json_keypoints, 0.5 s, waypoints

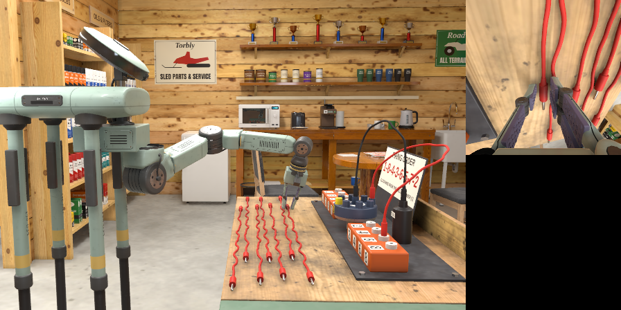R 736 280 24, -20 21 -96, -98 2 20, 24. Base. Camera 563 -1467 432, -3 99 -12, 100 3 0
{"arm": {"points": [759.8, 254.4, 138.9, 757.6, 279.2, 19.5, 714.7, 279.9, 28.4]}, "base": [0.0, 0.0, 0.000]}

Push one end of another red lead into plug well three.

{"arm": {"points": [759.4, 254.6, 137.9, 745.7, 279.7, 21.0, 726.1, 280.1, 25.0]}, "base": [0.0, 0.3, 0.000]}
